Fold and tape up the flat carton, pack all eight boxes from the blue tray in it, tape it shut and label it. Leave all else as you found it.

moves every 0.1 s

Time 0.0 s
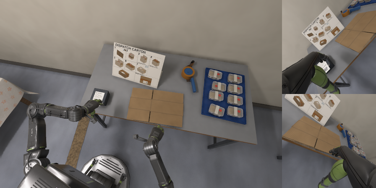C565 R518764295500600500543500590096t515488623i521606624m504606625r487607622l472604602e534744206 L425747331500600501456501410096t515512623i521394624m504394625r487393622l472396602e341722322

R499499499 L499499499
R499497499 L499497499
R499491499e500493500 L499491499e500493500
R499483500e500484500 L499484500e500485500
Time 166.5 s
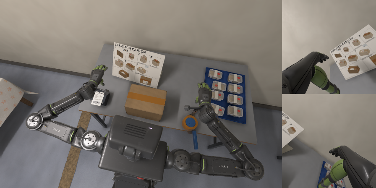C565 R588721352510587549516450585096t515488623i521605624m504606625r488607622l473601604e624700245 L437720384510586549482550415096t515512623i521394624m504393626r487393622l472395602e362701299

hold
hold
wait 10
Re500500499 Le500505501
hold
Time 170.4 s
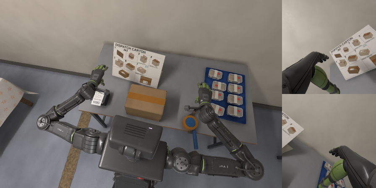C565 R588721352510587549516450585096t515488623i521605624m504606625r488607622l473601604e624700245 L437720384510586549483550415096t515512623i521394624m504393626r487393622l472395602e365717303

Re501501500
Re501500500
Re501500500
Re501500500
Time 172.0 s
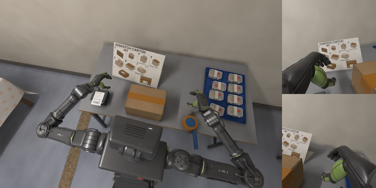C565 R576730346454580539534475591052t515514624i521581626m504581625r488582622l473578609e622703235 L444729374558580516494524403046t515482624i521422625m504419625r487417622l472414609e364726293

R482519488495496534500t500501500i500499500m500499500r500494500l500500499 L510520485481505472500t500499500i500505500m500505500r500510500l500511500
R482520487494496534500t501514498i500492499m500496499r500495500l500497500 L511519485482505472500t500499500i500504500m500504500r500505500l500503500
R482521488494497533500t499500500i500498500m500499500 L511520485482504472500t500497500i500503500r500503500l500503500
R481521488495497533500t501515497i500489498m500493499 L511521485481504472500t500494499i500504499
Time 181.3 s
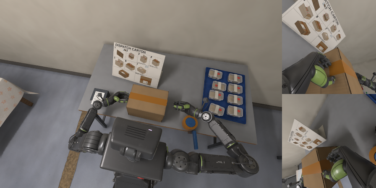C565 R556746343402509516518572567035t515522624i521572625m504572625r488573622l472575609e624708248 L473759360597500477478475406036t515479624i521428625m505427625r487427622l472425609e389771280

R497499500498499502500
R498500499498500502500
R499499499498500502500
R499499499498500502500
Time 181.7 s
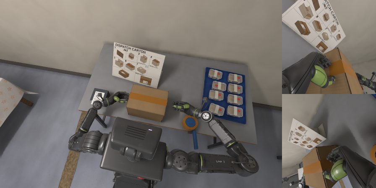C565 R555746342401506516515574565035t515522624i521572625m504572625r488573622l472575609e624708248 L473759360597500477478475406036t515479624i521428625m505427625r487427622l472425609e390771280

R499499500498501502500
R500499500498501502500
R501499499498501502500
R501500499498501501500
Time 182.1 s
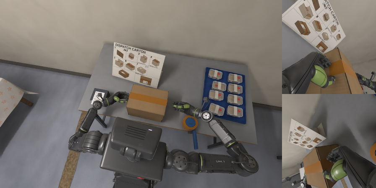C565 R555746342401504517513577563035t515522624i521572625m504572625r488573622l472575609e624708248 L473759360597500477478475406036t515479624i521428625m505427625r487427622l472425609e390771280

R502500499498501501500
R502499499498501502500
R503499499498502502500e499501497
R503500498498502501500e499501497
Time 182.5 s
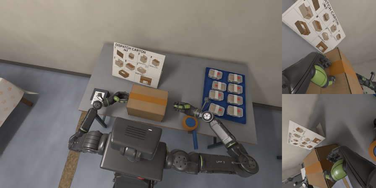C565 R556746342402502519513579560035t515522624i521572625m504572625r488573622l472575609e624708247 L473759360597500477478475406036t515479624i521428625m505427625r487427622l472425609e389771280

R503500498498501501500e499500497
R503499499498501501500e499500497
R504499499498502501500e499500497
R504499499e499500497
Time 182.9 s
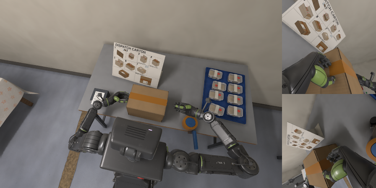C565 R558746342402501521513581557035t515522624i521572625m504572625r488573622l472575609e624708246 L473759360597500477478475406036t515479624i521428625m505427625r487427622l472425609e390771280

R503499499499501500500e496534489
R502500499499501500500e496535489 Le500499499
R504495498e496529487
R508495499500504501500e496525485
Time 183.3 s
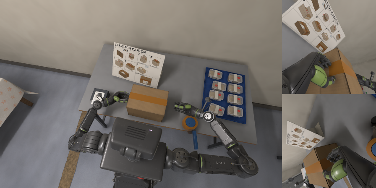C565 R556745342402501518512581557035t515522624i521572625m504572625r488573622l472575609e624709247 L473758360597500477478475406036t515479624i521428625m505427625r487427622l472425609e390770280

R512505498e496531481
hold
hold
hold
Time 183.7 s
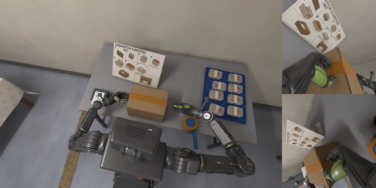C565 R556746342402500518510581557035t515522624i521572625m504572625r488573622l472575609e624714247 L473759360597500477478475406036t515479624i521428625m505427625r487427622l472425609e390770280

hold
hold
Re497511492
Re496520496
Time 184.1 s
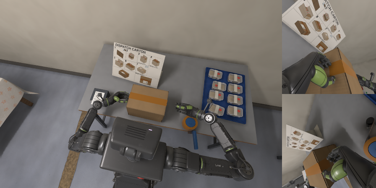C565 R560747341403500523513582556035t515522624i521572625m504572625r488573622l472575609e623718242 L473759360597500477478475406036t515479624i521428625m505427625r487427622l472425609e390770280

R499498500500500500500e494528497
R499499500e492532497
Re490534499
Re490531500
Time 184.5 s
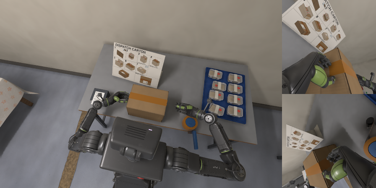C565 R560746341403500523513582556035t515522624i521572625m504572625r488573622l472575609e620731241 L473759360597500477478475406036t515479624i521428625m505427625r487427622l472425609e390770280

Re493520501
hold
hold
R496505500507500498500
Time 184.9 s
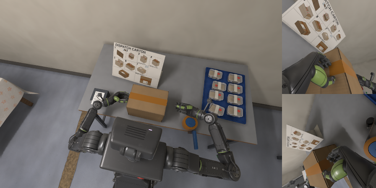C565 R560746341403500523513582556035t515522624i521572625m504572625r488573622l472575609e618736241 L473759360597500477478475406036t515479624i521428625m505427625r487427622l472425609e390770280

R493510500515500497500 L499500500
R491511499518500496500
R491510499518500496500 L499500500
R492511499517500496500 L499501500
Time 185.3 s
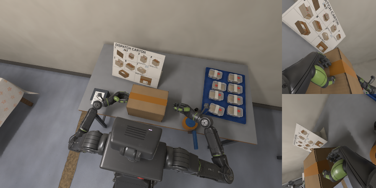C565 R557751341403500523517565574035t515522624i521572625m504572625r488573622l472575609e612747237 L473759360597500477478475406036t515479624i521428625m505427625r487427622l472425609e390770280

R492512500517500496500 L499501500499500500500
R491511500518500496500
R491512500518500495500 L500500500
R491510500517500496500
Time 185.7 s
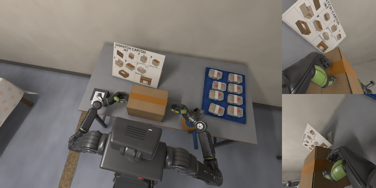C565 R553756341403500523521542588035t515522624i521572625m504572625r488573622l472575609e602759233 L473759360597500477478474406036t515479624i521428625m505427625r487427622l472425609e390770280

R490509500516500496500 L501500500
R489507501511500497500 L502500500
R488504502 L503500499
R487501503501500500500 L505500499
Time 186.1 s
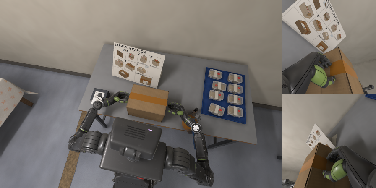C565 R548759342403500523522526594035t515522624i521572625m504572625r488573622l472575609e594766232 L474760360597500477478474406036t515479624i521428625m505427625r487427622l472425609e390770280

R486499503 L506500499
R491499502
hold
Lt500499500
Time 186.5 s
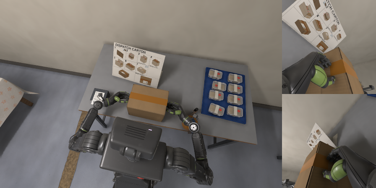C565 R546759343403500523523526594035t515522624i521572625m504572625r488573622l472575609e594767233 L474760360597500477478474406036t515479624i521428625m504427625r487427622l472425609e390771280

Lm499501500
R495498500t500499501 L505498497
R495492501498500501500 L505492498498501501500
R495486502495500501500 L505486499495501501500
R496484505489499502500 L506484502489500502500t500500501
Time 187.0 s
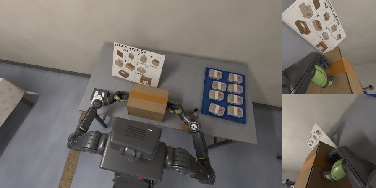C565 R546756343403500523522531593035t515521624i521572625m504572625r488573622l472575609e596765235 L474756361597499477478469407036t515478624i521427625m504428625r487427622l472425609e388769282

R497484508484499503500i500501500 L506485504484500504500
R496486509482500504500 L506487505482500505500
R496489509482500504500 L506489506482500504500i500501500
R496491509482500504500t501498500 L505491505482500504500
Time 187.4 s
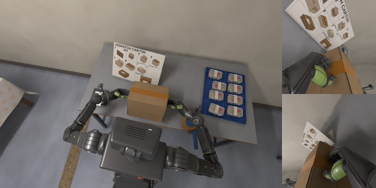C565 R546751348403499522518555582035t515522624i521572625m504572625r488573622l472575609e606757243 L475751364597499477480445419035t514478625i521427625m504428625r487427622l472425609e383762292

R496492508481500504500 L505492505482499505500t501501500i500502500
R497494508481500503500i500501501 L505494505482499505500t501502500
R497496508481500503500 L505496505482499505500
R497497508481500504500 L505498505482499504500
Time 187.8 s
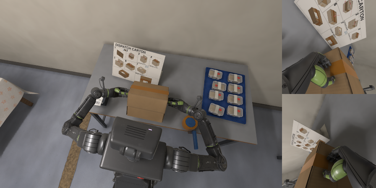C565 R547749352403500522515576564035t515522624i521573626m504572625r488573622l472575609e611752252 L475749368598500478486424436035t515479624i521429625m504428625r487427622l472425609e381756302

R497499508482499504500t500497501 L505499505482500504500
R497501508482499504500 L505501506481500504500i500500501
R497503508481499504500 L505503506481500504500
R497505508481499504500t500497501 L505505505482500504500i500499501
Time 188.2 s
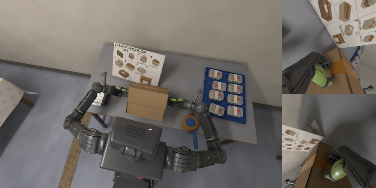C565 R548750355402500522509591541035t515522625i521572626m504572625r488573622l472575609e612750262 L476751371598500479491409459035t515479624i521429626m504428625r487427622l472425609e383753310

R497507508482499504500i500501500 L505507504482500504500
R497509508482499504500 L505509505482500504500
R497510508482499504500t500497500 L505510505482500504500t501501501i500499500
R497512509482499503500 L505512505482500503500
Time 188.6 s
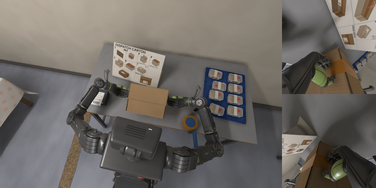C565 R548755359402500521503599516035t515522625i521572625m504572625r488573622l472575609e610750271 L476755374598500480497401485035t515478625i521428626m504428625r487427622l472425609e387752317

R497514508482499503500i500502500 L505515505482500503500
R497516508481500504500 L505516506482500504500i500499499
R497517508481500504500t499497500 L504517505481500504500
R497518508482499504500 L504518505481500504500
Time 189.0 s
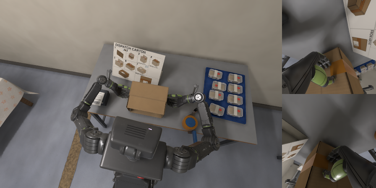C565 R548763363402500520497599488035t515522624i521572625m504572625r488573622l472575609e606751280 L477763378598499480502401512035t516478625i521427625m504428625r487427622l472425609e393752323

R497518507483499503500 L504518505483500504500t500502500
R497515504489499502500 L504517503489500503500
R499512501495500501500 L502514500
R507507498 L493507500
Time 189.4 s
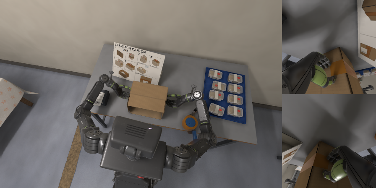C565 R549770365402500520495597475038t515520624i521573625m504572625r488573622l472575609e603752285 L477770380598500481505403525037t516479625i521427625m504428625r487427622l472425609e398753326

R515502496 L485502501t500500499
R513499496t500501500i500499500 L487500501t499500499
R505499498 L495499500t499499499
Rt501502500 Lt499499500
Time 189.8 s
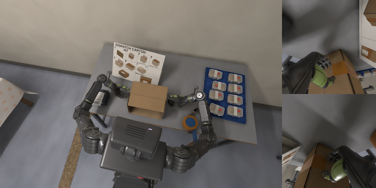C565 R553770364402500520495597475037t515520624i521573625m504572625r488573622l472575609e604751284 L473770380598500480505403525036t515479624i521427625m504428625r487427622l472425609e396752325

hold
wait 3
R499498499 L500498499
hold
hold
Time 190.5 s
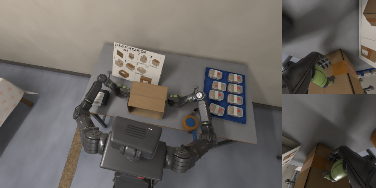C565 R553770364402500520495597474036t515521624i521573625m504572625r488573622l472575609e604751284 L473770380598500480505403525036t515478624i521427625m504428625r487427622l472425609e396752325

hold
R499496497519499496500 L499496497519500496500
R499493494538499492500 L499493494538500493500
R499492491545500491500 L498492490545500492500
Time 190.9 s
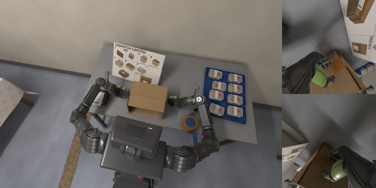C565 R552768363402500519502599510036t515521624i521573625m504572625r488573622l472575609e606752277 L473769379598500481498401490036t515478624i521427625m504428625r487427622l472425609e391754319

R498491491546500492500 L498491491546500491500
R498492492546500492500 L499492493546500491500
R499492494546500491500 L499493494545500491500
R499492494545500491500 L499493494545500491500
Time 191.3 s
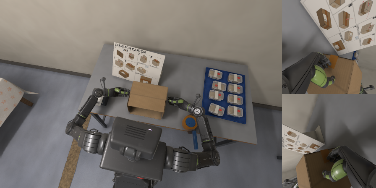C565 R552765360402500519514569571036t515521624i521573625m504572625r488573622l472575609e606758259 L472765376598500480486431429036t515478624i521427625m503428625r487427622l472425609e385760302

R498492493543500492500 L500492493544500491500
R496494494536500494500 L503493493536500493500
R492496497526500495500 L506496494526500495500
R488498500514500497500 L511498496514500497500
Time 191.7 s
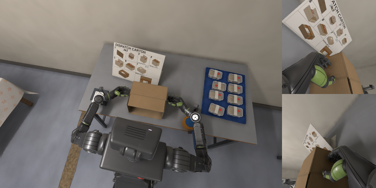C565 R549763358402500520519528594036t515521624i521573625m504572625r488573622l472575609e595769251 L473763374598500481482473406036t515478624i521427625m503428625r487427622l472425609e392770291

R486499502 L514499497
R490499502 L510499497
hold
Li500501500
Rt500499500i500499500 Lt501501501
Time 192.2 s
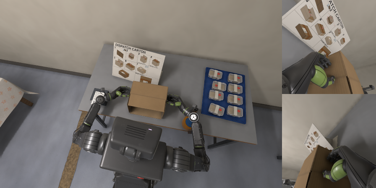C565 R548763359402500520519526595036t515522624i521573625m504572625r488573622l472575609e593770251 L475763374598500481482474405035t514478624i521427625m503428625r487427622l472425609e394772290

L504498497i500501501
R495493499498499501500 L505493498497501501500m501499500
R495487500495499501500 L505487499495501501500
R495485502489499502500 L505486501489500502500
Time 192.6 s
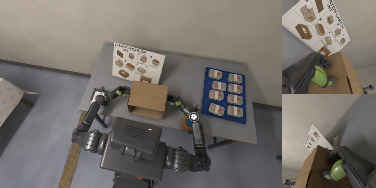C565 R548760360402500520519529594035t515521624i521572625m504572625r488573622l472575609e595769252 L476760374598500481482471406036t514480625i521429625m504428625r487427622l472425609e392770292

R495487504484499503500t499499501 L505487503484500503500t502499500
R495490505482499504500 L505490504482501504500i500498500
R496492505482499504500i501500501 L505493504481501504500
R496494505481499504500 L505495503481500504500i500498500
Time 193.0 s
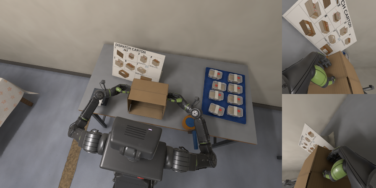C565 R548756362402500520517552584035t515522625i521572625m504572625r488573622l472575609e603762257 L476756377598500481483448416036t515479625i521428625m504427625r487427622l472425609e388763300

R496494505481499503500 L505495503481500504500t502499500
R496496505481499503500 L505496504481500504500
R496498505482499504500t499498500 L505498504481500504500
R496499504482499504500 L505501504481500504500
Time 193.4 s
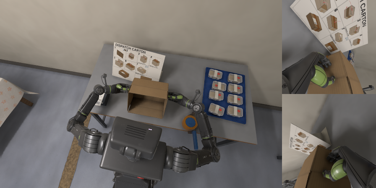C565 R549755365402500520514573567035t515522625i521572626m504572625r488573622l472575609e606756265 L477755379598499481487427433036t515478624i521428625m504427625r487427622l472425609e387758308

R496500504482499504500i501500500 L505502503481500504500
R496502505481499504500t499497500 L505503503481500504500
R496504505481499504500t499497500 L505505504481501504500t502500500
R496506505482499504500i500499500 L505507504482501504500
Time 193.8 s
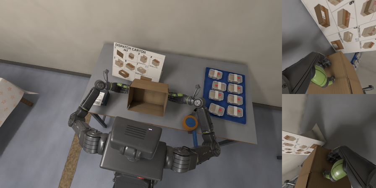C565 R549757368402500520510589544035t515522624i522572626m504572625r488573622l472575609e607753273 L477757382598499481491411456036t515478624i521427625m504427625r487427622l472425609e389755316

R496508505482499504500 L505508504482500504500
R496509505482499504500i499500500 L504509503481500504500
R496510505481499504500 L504511503481500504500i499500500
R497512505481500504500 L505513504481501504500
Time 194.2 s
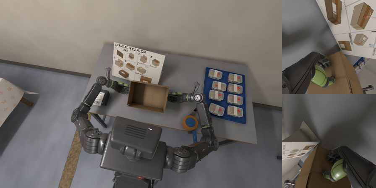C565 R549762370402501520504598519036t514521624i521572625m504572625r488573622l472575609e605752280 L478761385598499481496402481036t515478624i521427625m504427625r487427622l472425609e394754322

R497513505482500504500 L505514504481501504500
R497514505482499504500 L505515504481500504500
R497515505482499504500i500501500 L504516504481500504500
R497516505482500504500 L504517504481500504500
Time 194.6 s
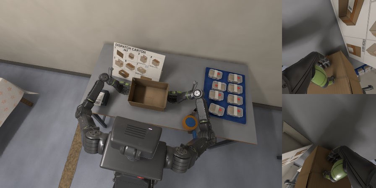C565 R550769373402501520499600492036t514521624i521572625m504572625r488573622l472575609e601751288 L479768387598499481501400508036t515478624i521427625m504427625r487427622l472425609e400752328

R497517505482500504500t500498500 L504518503483501504500
R497515503488499503500 L504516501489501503500
R498512500 L501512500495500502500t501501501
R506506497499500501500t501498500 L493506500498500501500i500501500
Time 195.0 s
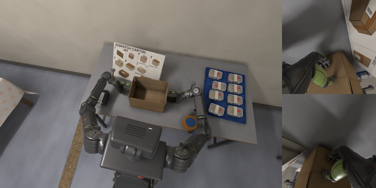C565 R550776375402500519495597475036t514521624i521572625m504572625r488573622l472575609e597751294 L479776389598500481505403525036t516479624i520427625m504427625r487427622l472425609e405752332

R514501495 L485502501
R513499496t501500500 L486500501t499500500i501500500
Rt500502500
R501499500
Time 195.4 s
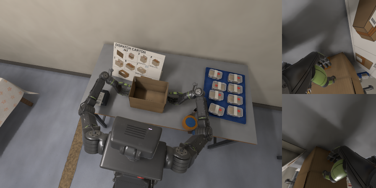C565 R554776374402500520495597475037t515520624i521573625m504572625r488573622l472575609e598751293 L475776389598500481505403525037t516479625i521428625m504427625r487427622l472425609e404752331

hold
R502497498501500499500t500494500i500506500m500507500r500507500l500507500 L498497500501500500500t499505499i500495500m500495500r500494500l500494500
R510487496507499498500t500482500i500518500m500519500r500518500l500515500 L489487501508501499500t499517499i500483500m500483500r500483500l500483499
R520475494513497497500t500474500i500523500m500526500r500520501l500521496 L480476501517503498500t499526500i500474500m500474500r501479501l500476496
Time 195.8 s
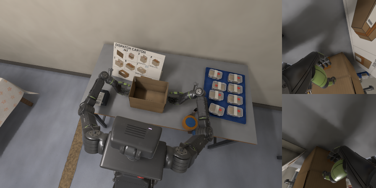C565 R556774373402500519496598479050t515515624i521580626m504580625r488581622l472583610e600750292 L473775390598500480505402521049t515485624i521421626m504421625r487420622l472418610e403751331

R522470493520491494500i500518500r500518499 L478474500525507499500t500521500r500482500
R520471493525486491500i500510500r500511499l500509496 L481476500531511500500r500488499
R519471493527484490500 L482475500534512500500
R519471492527484490500 L482473500534512500500
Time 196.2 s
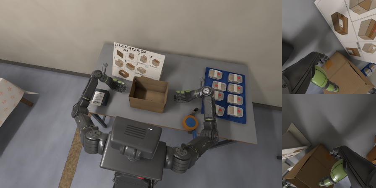C565 R566762370400508503509599514090t515494624i521599626m504599625r488599621l473596606e606745288 L464764390594511469503403476090t515505625i521401625m504401625r487401622l472401605e394748327

R518472492527484490500 L484475499534512501500
R518473491528484490500 L486478498534512501500
R521478491528484490500 L484477497534512500500
R524483491526485489500 L482475497534512500500
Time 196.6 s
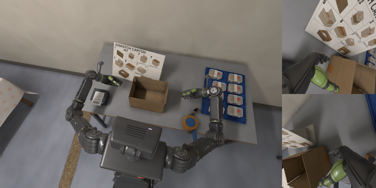C565 R574752366405526486515582555090t515494624i521599626m504599625r488600621l472598606e610741284 L457755390588530463495427432090t515506625i521401625m504400625r487400622l472401605e386745321

R527490491519488484500 L480475497534512500500
R531497490513492479500 L479476498533513502500t500506499i500494499m500494500r500494500l500496498
R539503489510494476500 L477476498532512507500t500507498m500493500r500493500l500495497
R547508488509495474500e514482482 L475476498530511513500
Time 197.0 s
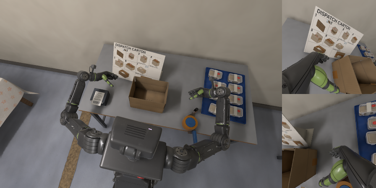C565 R589752362419556482526561575090t515494624i521599626m504599625r488600621l472598606e615735279 L447745389579552468482468407096t515510624i521395625m504396625r487395622l472397603e380743316

R551510486508495474500 L468472497529510517500
R552510485508496474500 L461467497529509519500
R551511486508496474500 L457466497529509519500
R550511486508496474500 L456467496529509519500e481476481
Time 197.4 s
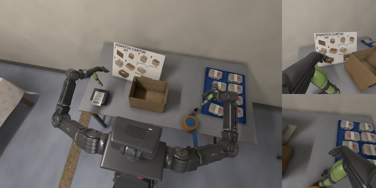C565 R613758356449585487541538583090t515494624i521599626m504599625r488600621l472598606e620729269 L430734390558581488472505404096t515513623i521395624m504394625r487393622l472396602e372734310

R549511486508496473500 L456467496529509519500
R549511486509496473500 L457467497530509519500
R550513486509496474500 L457468496529509519500
R546512487508496476500 L460471496527509518500
